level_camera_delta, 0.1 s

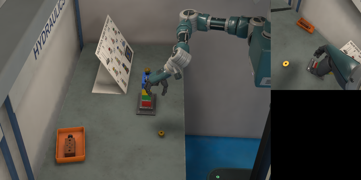R 88 1140 1358, 1 100 0, -100 1 2, 44, tips 14 17 124, 23 76 125, 6 76 125, -10 40 66, -21 39 59. Base. Camera 1334, -1 64 77, 100 1 0

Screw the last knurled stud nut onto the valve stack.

R507547471500495500499t500500500i500501500m500500500r500500500l501500499 B500500500
